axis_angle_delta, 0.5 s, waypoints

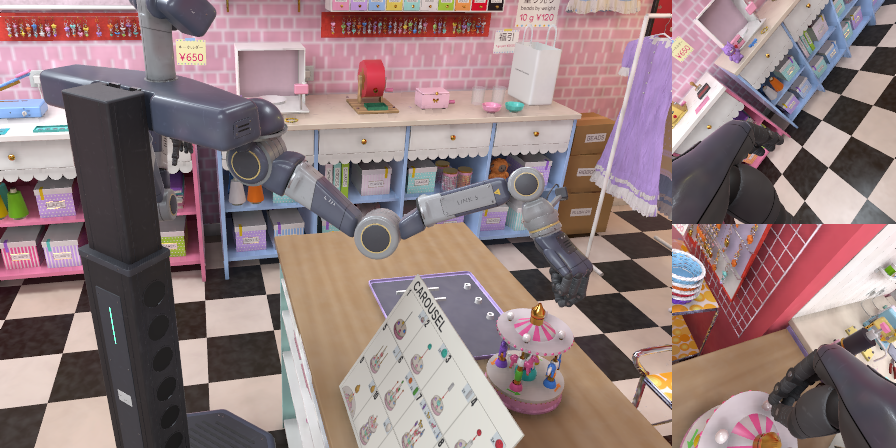R 239 -837 235, 0 0 -100, -26 -97 -1, 0, tips 15 41 124, 24 50 125, 6 50 125, -10 40 66, -21 39 59. L 410 368 219, 0 0 -100, -92 -39 1, 96, tips 15 12 123, 21 -106 124, 4 -106 125, -13 -107 122, -28 -104 102. Base. Camera -817 -964 858, 76 47 -44, 54 -84 3

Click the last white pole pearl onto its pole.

right position: -1.5 -1.4 -3.8; rotation: -0.02 0.02 -1.00 14.4; thumb: 0.1 0.4 -0.1; index: -0.1 -0.2 -0.1; middle: 0.0 -0.3 -0.1; ring: 0.0 0.0 -0.5; little: 0.0 0.1 -0.4
left position: 0.0 0.0 0.0; rotation: -1.00 0.04 0.04 0.1
base: 0.0 0.0 0.0
